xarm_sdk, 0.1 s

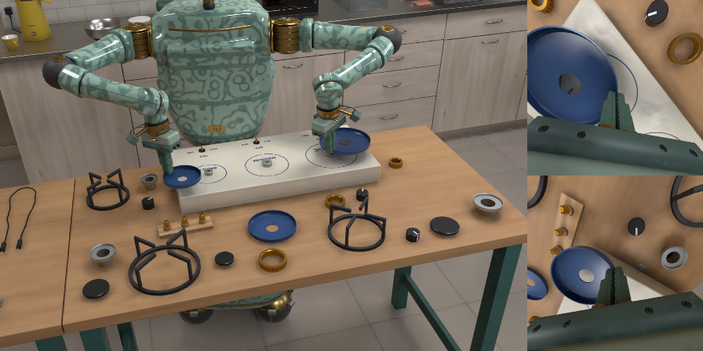R 429 -121 117, 6 9 -99, -55 -83 -11, 3. L 319 361 108, -9 7 -99, 75 -65 -12, 2. Base. Camera 1799 192 947, -85 -2 -53, 0 100 -4
right.set_servo_cartesian([428.7, -121.0, 117.4, -173.6, 0.0, -33.8])
right.set_gripper_position(24)
left.set_servo_cartesian([318.6, 361.3, 107.9, -173.4, 0.3, 48.9])
left.set_gripper_position(18)
base.move(0.0, 0.0, 0.0)

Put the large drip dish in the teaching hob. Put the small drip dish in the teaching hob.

right.set_servo_cartesian([403.1, -73.1, 116.0, -173.1, 0.2, -29.3])
right.set_gripper_position(0)
left.set_servo_cartesian([318.2, 360.7, 107.8, -173.1, 0.5, 48.8])
left.set_gripper_position(1)
